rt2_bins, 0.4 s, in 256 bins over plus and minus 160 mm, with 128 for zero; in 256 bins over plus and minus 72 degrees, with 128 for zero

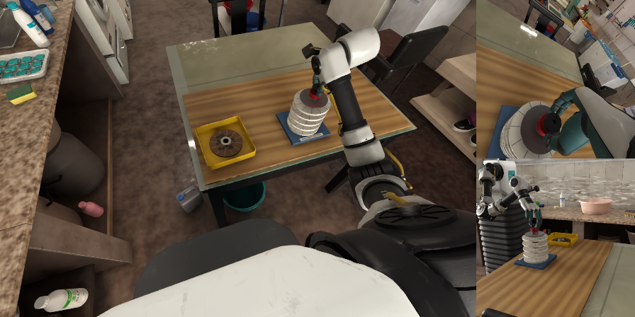R 513 -458 212, -1 -1 -100, 90 -44 0, 41, tips 14 18 124, 24 74 125, 6 75 125, -10 42 57, -22 42 52. Base. Camera 69 -26 670, 48 -16 -86, -31 -95 1

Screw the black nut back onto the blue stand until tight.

0 127 129 128 128 127 204 145 128 128 128 128 128 128 128 128 128 128 129 131 129 126 131 128 128 128
